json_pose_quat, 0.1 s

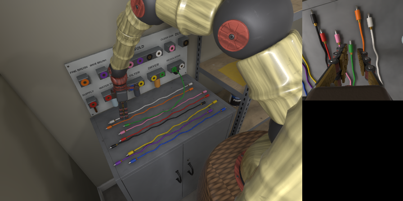R 640 292 88, -4 15 -99, 100 -5 -5, 23. Base. Camera -45 309 781, 71 -19 -68, -36 -93 -11
{"arm": {"position": [0.640, 0.292, 0.088], "rotation": [0.070, -0.724, -0.685, -0.035], "gripper": 0.023}, "base": [0.000, 0.000, 0.000]}

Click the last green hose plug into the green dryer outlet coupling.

{"arm": {"position": [0.636, 0.303, 0.074], "rotation": [0.073, -0.712, -0.697, -0.036]}}
